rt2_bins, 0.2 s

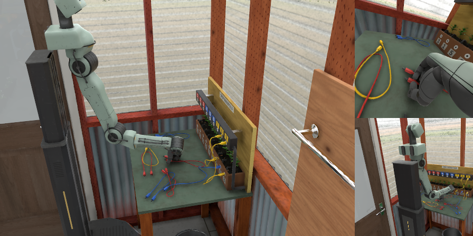R 492 -2 2, -29 18 -94, 51 86 0, 0, tips 22 41 129, 24 67 131, 8 52 89, -14 48 80. Base. Camera 235 -1622 1121, 17 88 -45, 98 -20 -2

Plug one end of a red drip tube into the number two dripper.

0 128 128 129 128 128 128 254 130 142 121 131 114 121 128 128 125 128 128 125 128 128 128
